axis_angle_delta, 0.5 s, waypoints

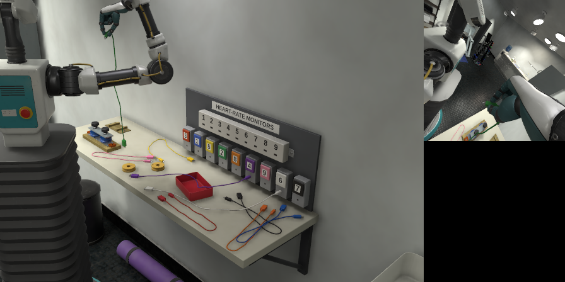R 209 -300 1478, 8 25 -96, 19 94 27, 0, tips 16 36 124, 16 56 125, 6 45 63, -10 43 56, -22 42 51. Base. Camera -1674 -598 1829, 91 -6 -41, -7 -100 1

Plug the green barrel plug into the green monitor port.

position: 0.0 0.1 0.0; rotation: -0.63 -0.77 0.09 0.1; thumb: 0.3 3.1 -1.5; index: 0.6 -2.8 -1.5; middle: 0.0 0.0 0.0; ring: 0.0 0.0 0.0; little: 0.1 0.0 0.0
base: 1.2 1.1 -16.0
